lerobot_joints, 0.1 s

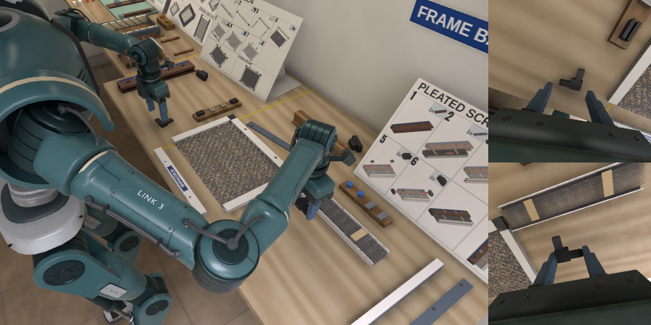R joints 52 59 -55 93 -108 93 31, 469 -367 937, 0 0 -100, -6 -100 0, 47. L joints 50 55 -71 124 -117 90 77, 342 207 898, 0 0 -100, 19 -98 0, 64. Torso joints 460. Base. Camera 77 -716 1577, 39 60 -70, 84 -54 1
{"right_j1.pos": 52.2, "right_j2.pos": 59.2, "right_j3.pos": -54.7, "right_j4.pos": 92.6, "right_j5.pos": -108.3, "right_j6.pos": 92.5, "right_j7.pos": 30.6, "right_grip.pos": 43, "left_j1.pos": 49.9, "left_j2.pos": 54.9, "left_j3.pos": -71.3, "left_j4.pos": 124.3, "left_j5.pos": -116.7, "left_j6.pos": 90.1, "left_j7.pos": 76.6, "left_grip.pos": 58, "t1.pos": 459.9, "forward.pos": 0.0, "left.pos": 0.0, "turn_left.pos": 0.0}

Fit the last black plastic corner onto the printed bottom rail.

{"right_j1.pos": 52.2, "right_j2.pos": 59.2, "right_j3.pos": -54.7, "right_j4.pos": 92.7, "right_j5.pos": -108.3, "right_j6.pos": 92.5, "right_j7.pos": 30.6, "right_grip.pos": 34, "left_j1.pos": 49.3, "left_j2.pos": 54.5, "left_j3.pos": -71.8, "left_j4.pos": 123.4, "left_j5.pos": -117.6, "left_j6.pos": 89.4, "left_j7.pos": 76.3, "left_grip.pos": 58, "t1.pos": 459.9, "forward.pos": -0.2, "left.pos": 0.2, "turn_left.pos": 0.0}
